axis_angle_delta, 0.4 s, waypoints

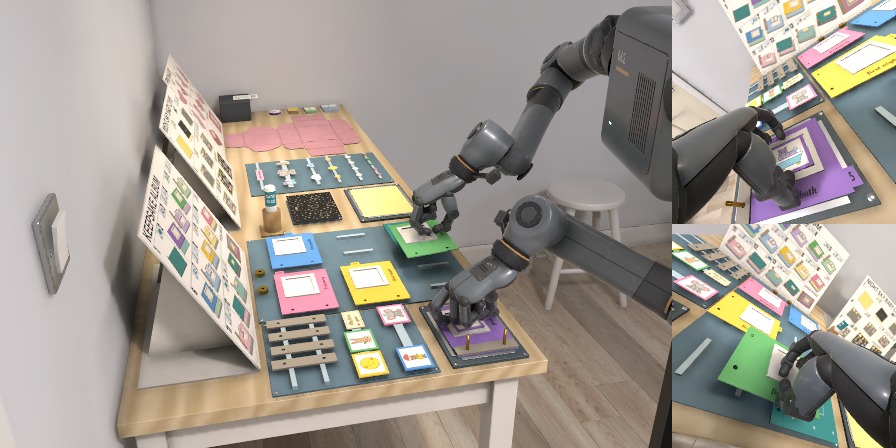R 417 -206 55, 3 1 -100, 100 7 3, 0, tips 17 36 108, 25 54 110, 6 45 64, -14 43 57. L 375 61 10, 4 -8 -100, -91 -40 0, 30, tips 17 -14 108, 27 -77 109, 6 -44 66, -13 -42 59. Base. Camera 515 1028 649, 7 -90 -42, -100 -6 -3

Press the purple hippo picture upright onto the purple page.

right position: 0.0 0.0 0.0; thumb: 0.4 2.3 -1.5; index: -0.2 -2.2 -1.8; middle: 0.0 0.0 0.0; ring: 0.0 0.0 0.0
left position: 0.0 0.0 -0.1; rotation: 0.54 -0.83 0.13 0.1; gripper: 1.9; thumb: 0.1 -0.6 -0.1; index: -0.1 0.7 -0.1; middle: 0.0 0.0 0.7; ring: 0.0 0.2 0.6
base: 0.0 0.0 0.0
